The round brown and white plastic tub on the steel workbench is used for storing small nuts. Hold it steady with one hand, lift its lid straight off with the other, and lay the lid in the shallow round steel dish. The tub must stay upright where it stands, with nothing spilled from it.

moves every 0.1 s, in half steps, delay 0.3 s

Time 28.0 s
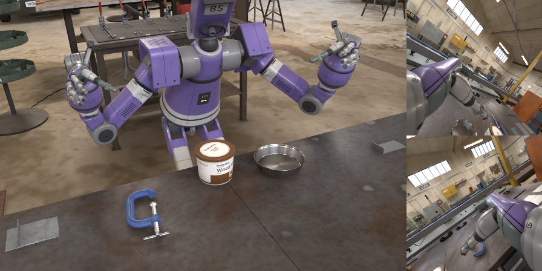C528 R424589484580533449455476414096t515488623i521606624m504606625r487607622e398652553 L587580509416519449456531584096t515512623i521394624m504394625r487393622e602645588

hold
Rt500499499i500502499
Rt500492497i500509496m500505498r500503499
Rt498485492i500516491m500513492r500510495
Rt499480487i500522485m500519487r500513492
Rt500484487i500515488m500518486r500520485
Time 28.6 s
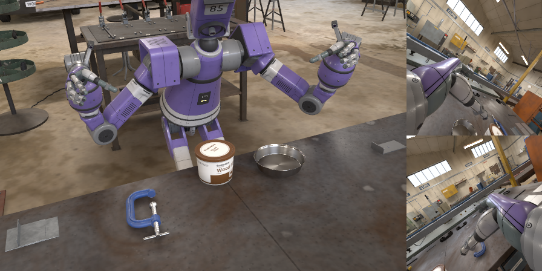C528 R425589484580533449455476414096t515488623i521606624m504606625r487607622e398652553 L587580509416519449456531584096t515512623i521394624m504394625r487393622e602645588

Ri500510490r500514488
Rt501496495i500505494m500506495r500509492
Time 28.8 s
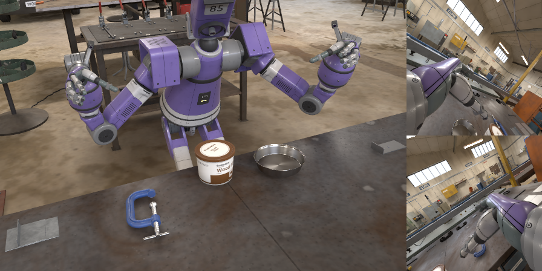C528 R424589484580533449455476414096t515481620i521611622m504612623r487610620e398652553 L587580509416519449456531584096t515512623i521394624m504394625r487393622e602645588

Rr500504496
Li500497499m500496500r500497499
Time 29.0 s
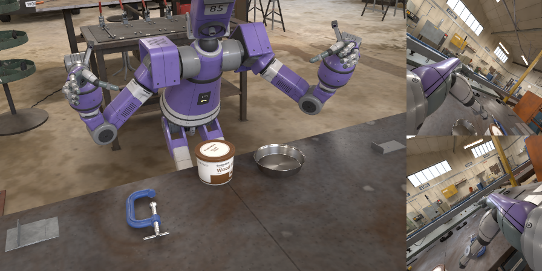C528 R424589484580533449455476414096t514468611i521624613m504624613r487621613e398652553 L587580509416519449456531584096t515512623i521394624m504394625r487393622e602645588

Rr500501499 Li501492497m500484496r498484493
Li502493497m500483495
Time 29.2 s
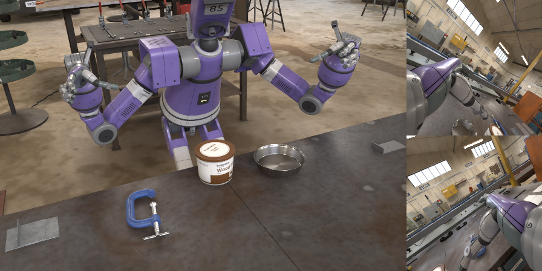C528 R424589484580533449455476414096t515465607i521628608m504629609r487629606e398652553 L587580509416519449456531584096t515512623i521394624m504394625r487393622e602645588

Li502493497m500484494r498485492
Li501493497m500489496r498488493
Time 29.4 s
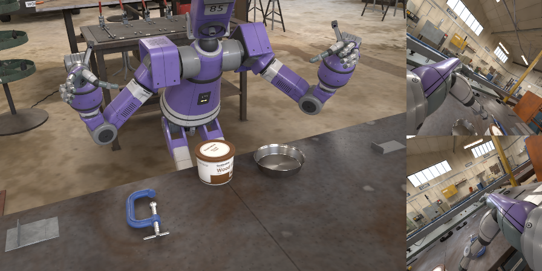C528 R424589484580533449455476414096t515464606i521629607m504630608r487631604e398652553 L587580509416519449456531584096t515512623i521394624m504393625r487393621e602645588

Li501493497m500492497r499490494
Li500494496m500493497r499493496
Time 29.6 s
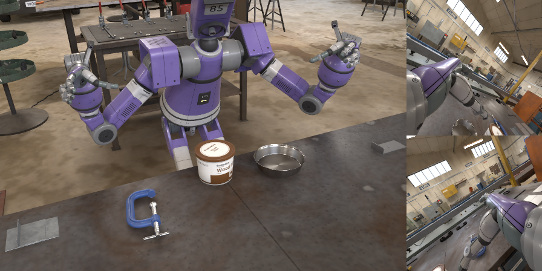C528 R424589484580533449455476414096t515464606i521629607m504630608r487631604e398652553 L587580509416519449456531584096t515512623i522389622m504380622r486380616e602645588

Li500493496m500494497
Li501490494m500495498
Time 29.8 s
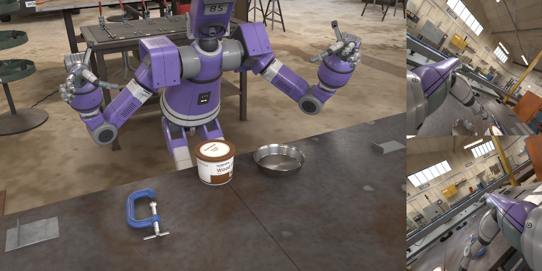C528 R424589484580533449455476414096t515464606i521629607m504630608r487631604e398652553 L587580509416519449456531584096t515512623i523386621m504373619r485373612e602645588

Li501490493
hold
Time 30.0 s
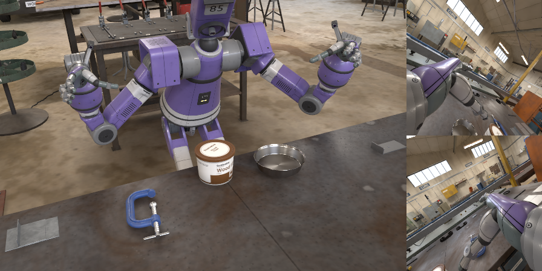C528 R424589484580533449455476414096t515464606i521629607m504630608r487631604e398652553 L587580509416519449456531584096t515512623i523382619m504368618r484367609e602645588

Li500496497
Li500495496
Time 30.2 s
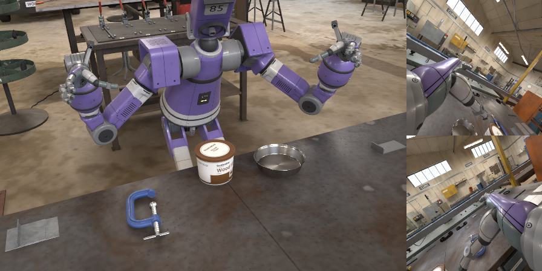C528 R424589484580533449455476414096t515464606i521629607m504630608r487631604e398651553 L587580509416519449456531584096t515512623i523376615m504364616r484366608e602645588

Li500496497
R509506497502496500500 L490504496502500498500
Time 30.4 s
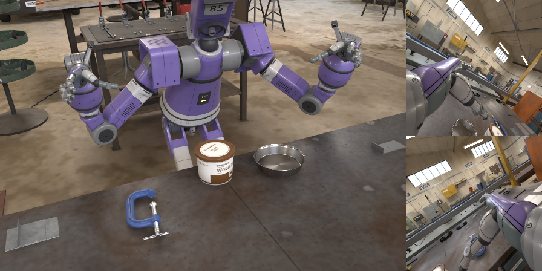C528 R424589484580533449455476414096t515464606i521629607m504630608r487631604e398651553 L587580509416519449456531584096t515512623i524373613m504363616r484366608e602645588

R520516491504492503500 L473512491505500495500
R535528484505486505500 L452522484508500489500i501500500
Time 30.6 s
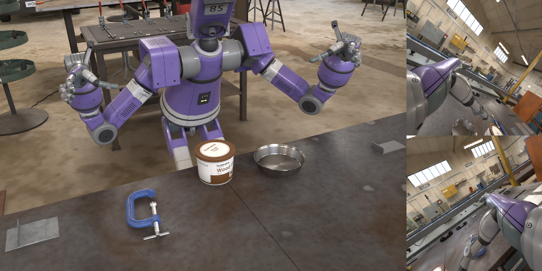C528 R424589484580533449455476414096t515464606i521629607m504630608r487631604e398651553 L587580509416519449456531584096t515513623i524370611m504363616r484366608e602645588

R549540478507480505500 L433530474513500486500i500501500
R559548474509476506500 L420536470515500484500
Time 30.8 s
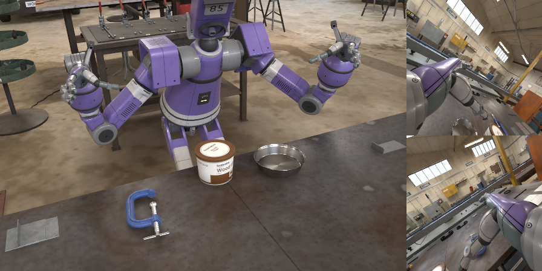C528 R426590484580534451457477413096t515464606i521629607m504630608r487631604e398652553 L585581508416520449456530585096t515513623i524369610m504363616r484366608e602645588

R566552473509474506500 L414540469515500482500
R570554472509472508500 L410542468516500480500
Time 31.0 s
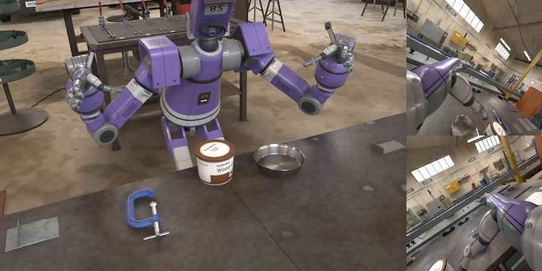C528 R430593482582537457463478410096t515464606i521629607m504630608r487631604e398652553 L580584506417526450457529586096t515512623i524369610m504363616r484366608e602645587

R570556470511472508500 L411540466516500480500e485490457
R570554470511474508500 L411540466516498480500e479490448
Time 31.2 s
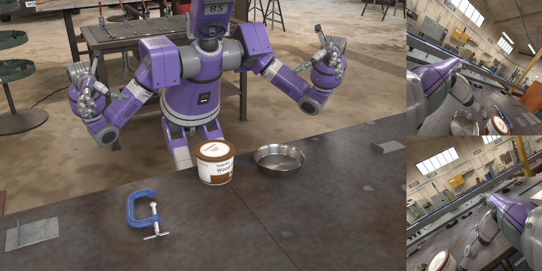C528 R437599480585540466471480406096t515464606i521629607m504630608r487631604e399653553 L571588503419533452459527587096t515512623i524370610m504363616r484366608e602645586

R570554470511474508500 L410540468518498481500
R572554470509472508500 L408542468518500481500
